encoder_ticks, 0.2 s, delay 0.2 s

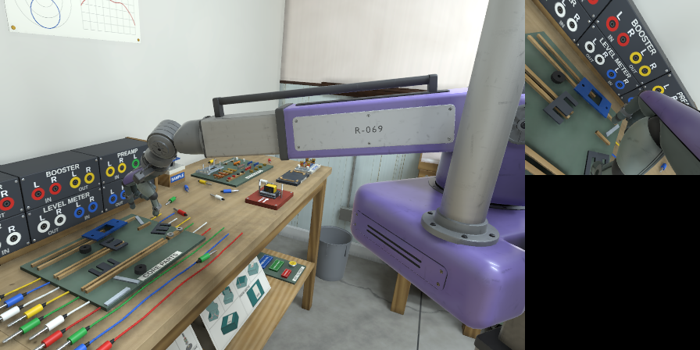R joints -52 80 137 -22 -46 16, 527 533 95, 14 -16 -98, 75 67 0, 37, tips 15 9 122, 15 86 123, 6 37 87, -9 32 78, -18 32 70. Torso joints 701. Base. Camera -312 568 466, 87 -37 -32, -38 -92 5
1458,2960,137,1799,1519,2235,37,15,9,122,15,86,123,6,37,87,-9,32,78,-18,32,70,701,0,0,2048

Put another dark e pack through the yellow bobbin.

1381,2940,187,1713,1497,2345,37,15,9,122,15,86,123,6,37,87,-9,32,77,-18,32,71,701,0,0,2048
